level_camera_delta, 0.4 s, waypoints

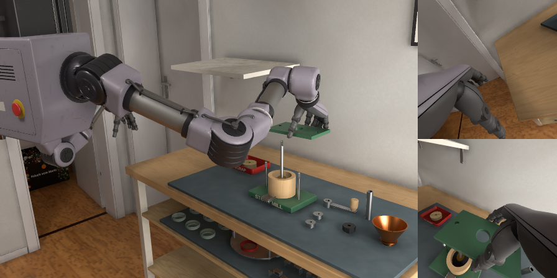R 264 379 1242, -25 94 25, 71 0 70, 89, tips 15 -5 125, 25 100 125, 5 98 125, -15 94 122, -40 101 103. L -385 491 1716, 0 100 0, -57 0 -82, 96, tips 15 12 123, 26 -105 124, 5 -106 125, -16 -106 122, -40 -102 103. Base. Camera 641, -2 30 95, 100 5 0

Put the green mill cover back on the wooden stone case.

R460550530501501501485t501534501i499480502m500489500r500495500l500500500 L500500500 B500500500
